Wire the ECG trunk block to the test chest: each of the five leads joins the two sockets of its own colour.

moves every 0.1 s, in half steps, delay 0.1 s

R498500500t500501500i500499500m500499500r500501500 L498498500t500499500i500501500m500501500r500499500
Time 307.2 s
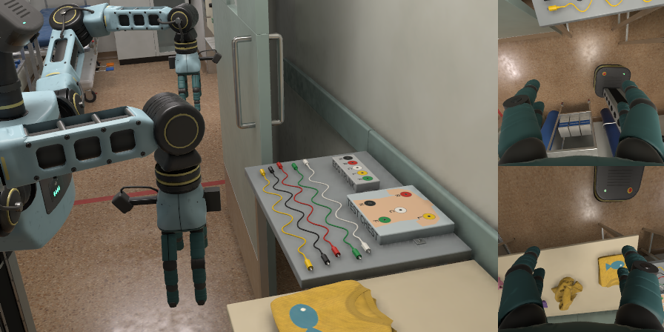C525 R476616412500600500494500600112t519434631i519566631m481566631r481434631e405565384 L458616606500600500506500400111t519566631i519434631m481434631r481566631e381565615

R498492500t500512500i500488500m500488500r500512500 L498492500t500488500i500512500m500512500r500488500
R498480500 L498480500
R496478500t500511500i500489500m500489500r500511500 L496478500t500489500i500511500m500511500r500489500
Rt500510499i500490499m500490499r500510499 Lt500489500i500511500m500511500r500489500
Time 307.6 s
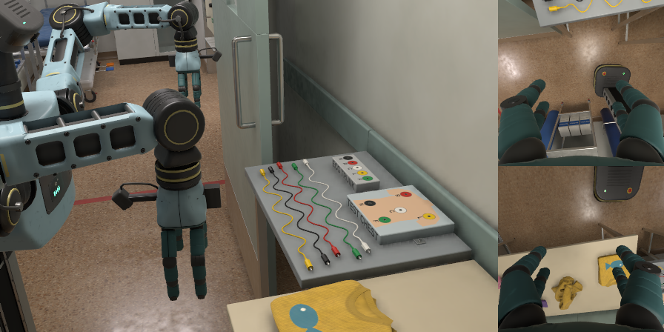C525 R476614412500600500494500600095t519445631i519556632m481556632r481444632e405564384 L458614606500600500506500400095t519555631i519444631m481444631r481556631e382564615

R496494500t500511500i500490500m500490500r500510500 Lt500489500i500511500m500511500r500489500
Rt500511500i500489500m500489500r500511500 Lt500489500i500511500m500511500r500489500
Rt500512500i500489500m500489500r500511500 Lt500489500i500511500m500511500r500489500
Rt500512500i500489500m500489500r500511500 Lt500489500i500511500m500511500r500489500
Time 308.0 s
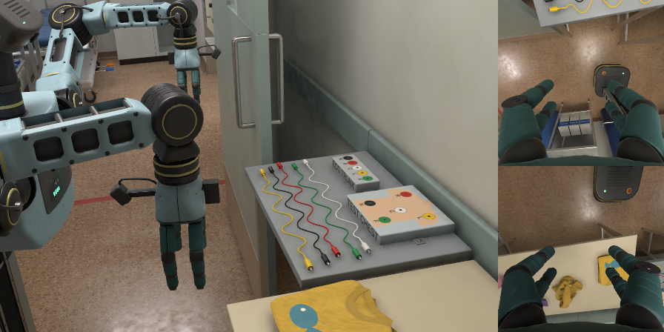C525 R476613413500600500494500600072t519457631i519545631m481545631r481455631e404564385 L457613606500600500506500400072t519543631i519455631m481455631r481545631e381564614

Rt500512500i500489500m500489500r500511500 Lt500489500i500511500m500511500r500489500
Rt500512500i500489500m500489500r500511500 Lt500488500i500511500m500511500r500489500
R496498498t500512500i500488500m500488500r500512500 L496498500t500488500i500512500m500512500r500488500
Rt500512500i500488500m500488500r500512500 Lt500487500i500512500m500512500r500488500
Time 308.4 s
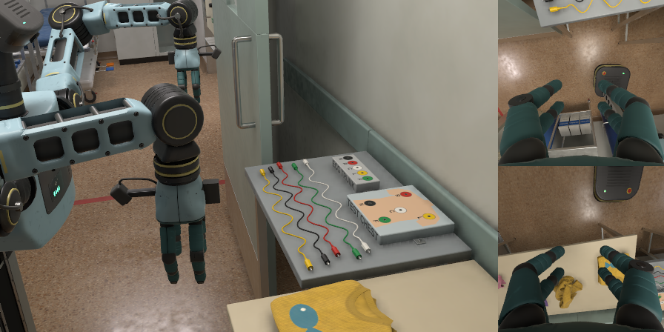C525 R476613412500600500494500600046t519471631i519533632m481533632r481467632e404564385 L457613606500600500506500400046t519530632i519467632m481467632r481533632e381564614

Rt500506500i500487500m500487500r500513500 Lt500494500i500513500m500513500r500487500
Rt500505500i500494500m500494500r500506500 Lt500494499i500506499m500506499r500494499
Ri500494500m500494500r500506500 Li500506499m500506499r500494499
Rt500506499i500493498m500493498r500507498 Lt500494499i500507498m500507498r500493498
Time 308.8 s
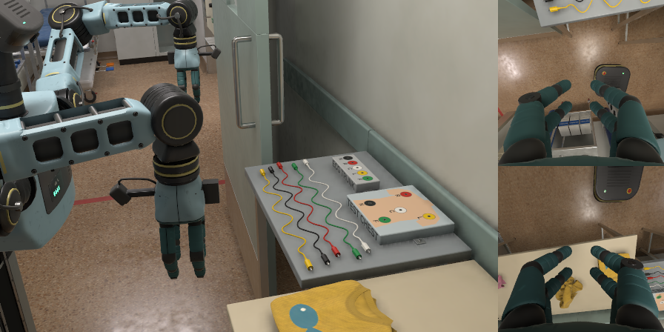C525 R475613412500600500494500600025t519480631i519521632m481521632r481479632e404564385 L457613606500600500506500400025t519520631i519479631m481479631r481521631e381564614

Rt500502499i500496499m500496499r500504499 Lt500499500i500502500m500502500r500498500
R498492500t500500499i500499500m500499500r500501500e502492500 L496492500t500490496i500516494m500516494r500484494e500492500
R498480500t500498500e502480500 L496478500t500502501i500499501m500499501r500501501e500480500
R498464500e500464500 L498462500t500502501i500498501m500498501r500502501e500464500
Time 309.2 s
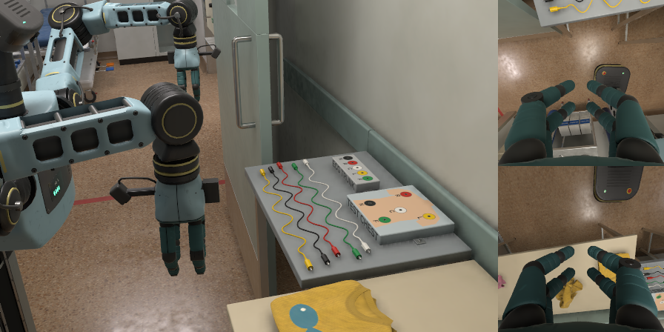C525 R476612412500600500494500600018t519483630i519517631m481517631r481483631e404564385 L457612606500600500506500400010t519513629i519487629m481487629r481513629e381564614

R496450500e500454500 L498450500e502452498
R496438500e500446504 L498438500e502446496
R498440500e500446504 L498440500e502448498
R498446500e502448502 L498446500e502450498
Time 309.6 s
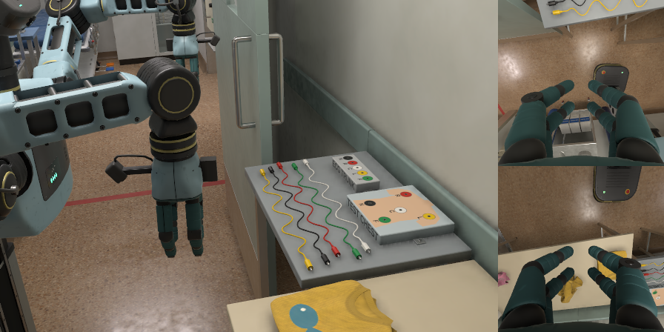C525 R475603412500600500494500600020t519482631i519518631m481518631r481482631e404556385 L457603606500600500506500400019t519518631i519482631m481482631r481518631e381556614

R498450500e502450500 L498452500e502450500
R498450500e502450500 L498450500e500450500
R498450500e500450500 L496450498e500450500
R496450500e500450500 L496450498e500450500
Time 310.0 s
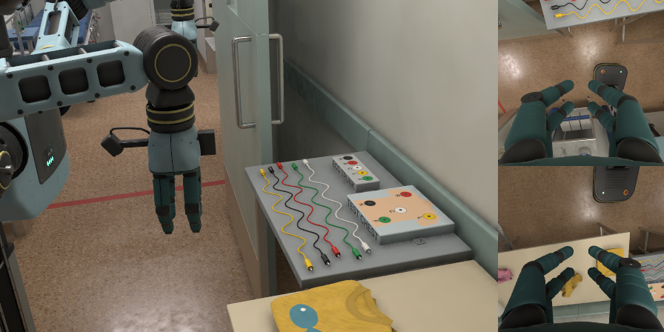C525 R476594412500600500494500600020t519482631i519518631m481518631r481482631e404547385 L457594606500600500506500400019t519518631i519482631m481482631r481518631e381547614

R496450500e500450500 L496450500e502450500
R498450500e502450500 L498450500e502450500
R498450500e502450500 L498450500e502450500
R498448500e502450500 L498450500e502450500
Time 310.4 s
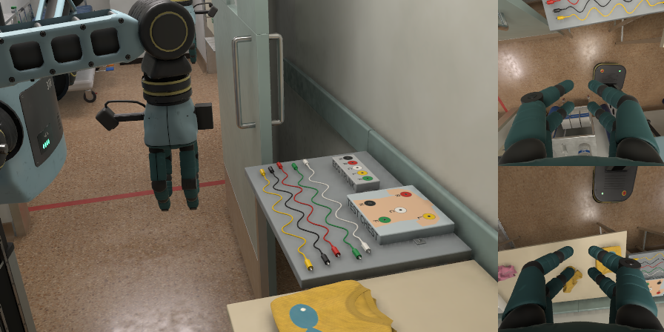C525 R475585412500600500494500600020t519482631i519518631m481518631r481482631e404538385 L457585606500600500506500400019t519518631i519482631m481482631r481518631e381538614

R498450500e500450500 L498450500e502450500
R498456500e500452498 L498456500e502452502
R496470500e500460498 L498468500e500460502
hold
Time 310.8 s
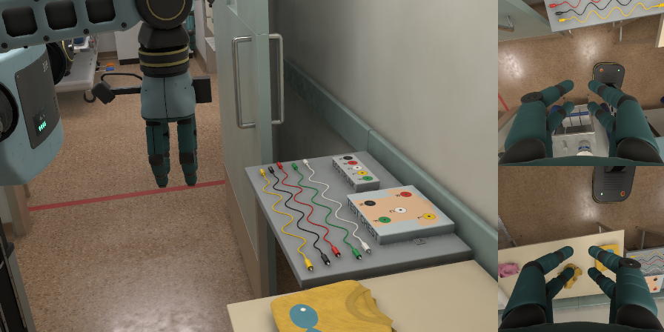C525 R476576412500600500494500600020t519482631i519518631m481518631r481482631e404529385 L457577606500600500506500400019t519518631i519482631m481482631r481518631e381529614

hold
hold
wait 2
R498498500 L496498500
R500502504504500498500
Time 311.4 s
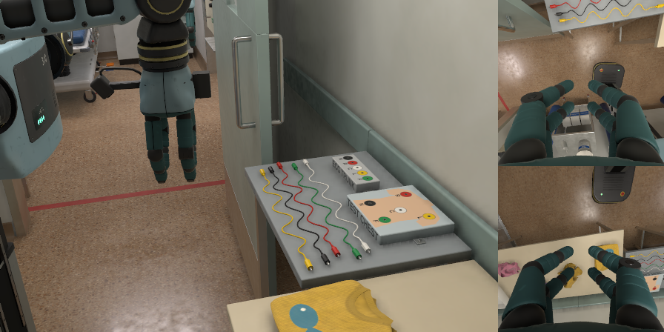C525 R475576412500600500494500600020t519482631i519518631m481518631r481482631e404527385 L457576606500600500506500400019t519518631i519482631m481482631r481518631e381527614

R503514516514500497500
R509528535531500495500
R515540556549502492500e502542474
R521544576567504490500e503556468
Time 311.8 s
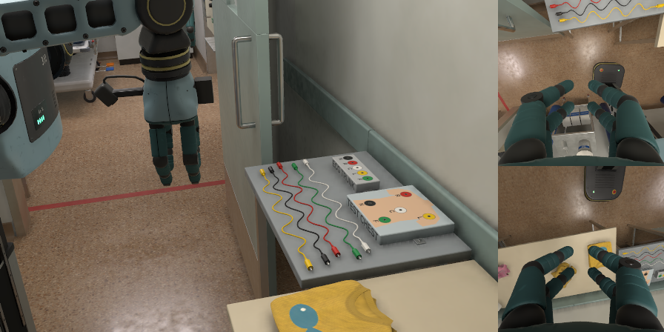C525 R477579417502599511494489599020t519482631i519518631m481518631r481482631e405529383 L457576606500600500506500400019t519518631i519482631m481482631r481518631e381527614

R527542597585510488500e499576462
R536530610600520487500e498594460
R546514613614534488500e494618459
R557506600627550497500e493636465
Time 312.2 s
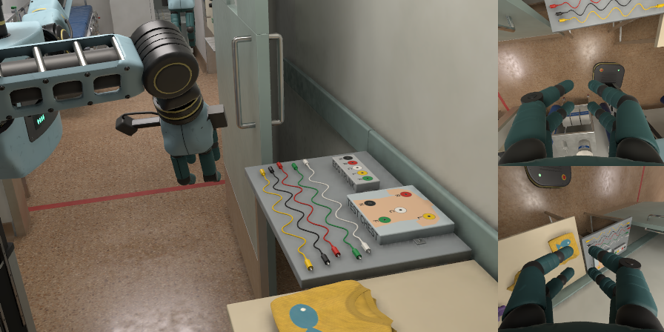C525 R483585435511580558499441581020t519482631i519518631m481518631r481482631e405541377 L457576606500600500506500400019t519518631i519482631m481482631r481518631e381526614

R571520563637572516500
R582566505639592543500e467664485
R581642445628614568500e450668501
R563726401605628582500e428658516
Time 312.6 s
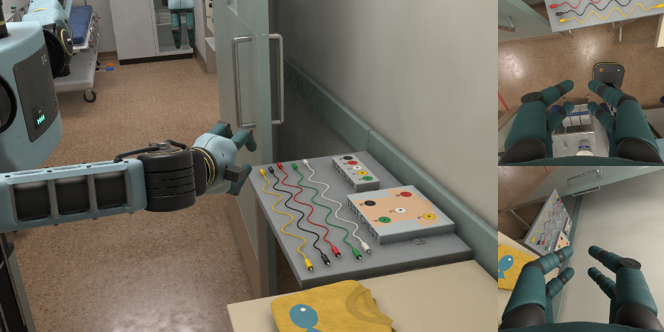C525 R496590445541520589531405507020t519482631i519518631m481518631r481482631e403565372 L457576606500600500506500400019t519518631i519482631m481482631r481518631e381526614

R527762398561626578500e419646531
R496740429509604561500
R478684472468576547500
R472636501446554539500e459600557
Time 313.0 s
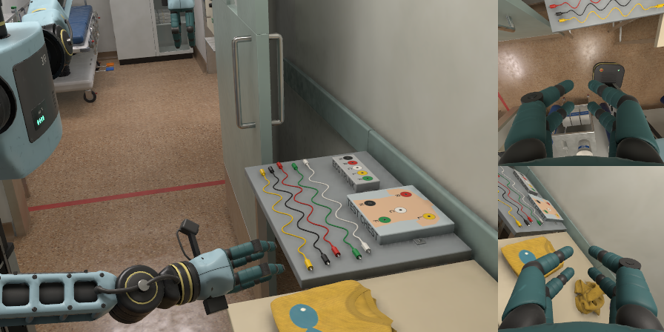C525 R503632429584522549548430448020t519482631i519518631m481518631r481482631e390591376 L457575606500600500506500400019t519518631i519482631m481482631r481518631e381527614

R462604519440536541500e470596564
R447586533442520547500e478590570
R434568544445508551500e486580571
R423554549451498552500e491572574
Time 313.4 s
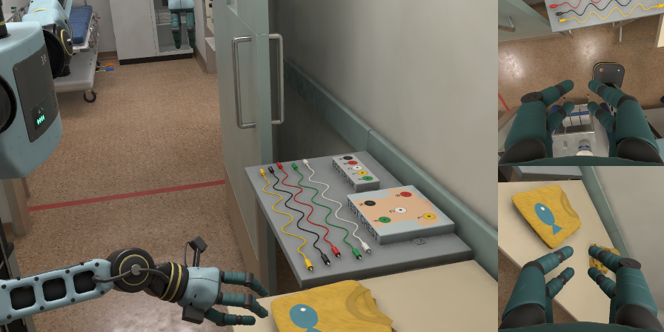C525 R496651432582555517557427463020t519482631i519518631m481518631r481482631e384608387 L457576606500600500506500400019t519518631i519482631m481482631r481518631e381526614

R419536553459490553500e497566574
R417524557465484551500e501558572
R421510555472480548500e506550569
R423502551478476544500e506540563
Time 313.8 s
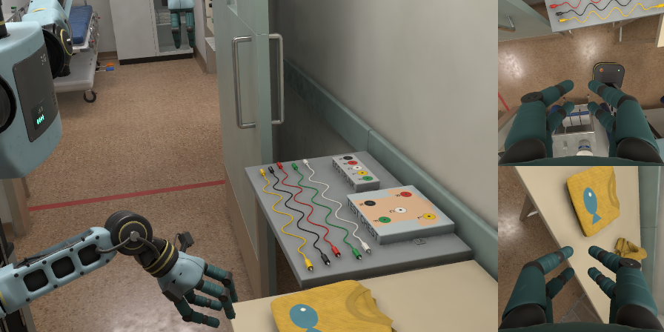C525 R482659441560580504579441484020t519482631i519518631m481518631r481482631e382620400 L457576606500600500506500400019t519518631i519482631m481482631r481518631e381526614

R432494544482476539500e507534557
R440490537487478533500e508526549
R451490528492482525500e509520539
R462492519494488520500e505514529
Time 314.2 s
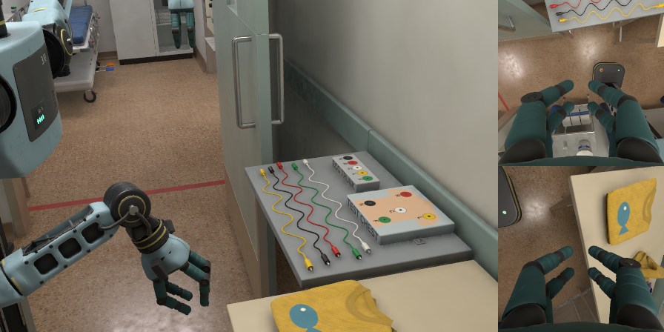C525 R470658449541591502591459502020t519482631i519518631m481518631r481482631e383627410 L457576606500600500506500400019t519518631i519482631m481482631r481518631e381526614

R477494510497492512500e505508516
R490496503
hold
hold
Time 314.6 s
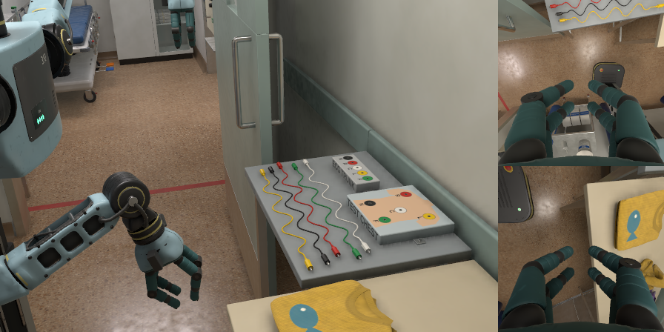C525 R466657451534594502594466507020t519482631i519518631m481518631r481482631e383628414 L457576606500600500506500400019t519518631i519482631m481482631r481518631e381526614

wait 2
L498500496
L505508490494498497500
L516522477487492493500
L530538461475484488500
